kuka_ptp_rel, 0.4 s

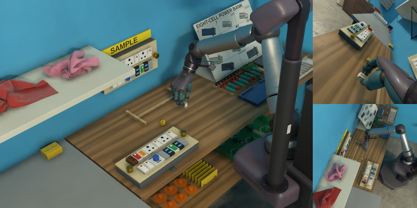R joints 20 46 36 81 13 66 -106, 540 126 59, 0 0 -100, -30 95 0, 9, tips 15 35 124, 24 60 125, 6 59 125, -10 40 62, -21 39 56. Torso joints 573. Base. Camera -785 955 1148, 73 -38 -57, -50 -87 -5

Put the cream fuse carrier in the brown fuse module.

PTP_REL {A1 -7.36, A2 -5.43, A3 2.77, A4 7.50, A5 2.44, A6 -8.30, A7 8.67}
GRIP(0.0)
SET_ring({ring_x 0.1, ring_y 0.4, ring_z -3.0})
SET_little({little_x -0.2, little_y 0.4, little_z -2.5})
